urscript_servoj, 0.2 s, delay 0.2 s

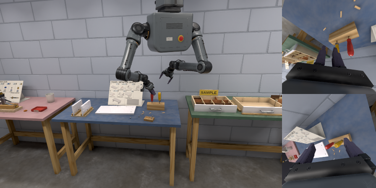R joints -38 1 -12 130 -4 -60 -125, 313 -130 324, 50 22 -84, -55 -66 -50, 94. L joints -23 28 -31 114 -38 -42 1, 206 46 231, 14 -53 -84, 97 24 1, 24. Torso joints 759. Base. Camera -1210 652 748, 90 -30 -32, -33 -94 -4
servoj([-0.6708, 0.0161, -0.2061, 2.2679, -0.0650, -1.0465, -2.1759]) # right
rq_move(0) # right
servoj([-0.4069, 0.4955, -0.5429, 1.9866, -0.6598, -0.7405, 0.0232]) # left
rq_move(190) # left
set_torso([0.759])
set_base([0.000, 0.000, 0.0000])

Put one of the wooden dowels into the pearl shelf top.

servoj([-0.6700, 0.0175, -0.2079, 2.2677, -0.0593, -1.0472, -2.1791]) # right
servoj([-0.4045, 0.4940, -0.5429, 1.9862, -0.6654, -0.7438, 0.0285]) # left
set_base([-0.002, 0.010, -0.2242])
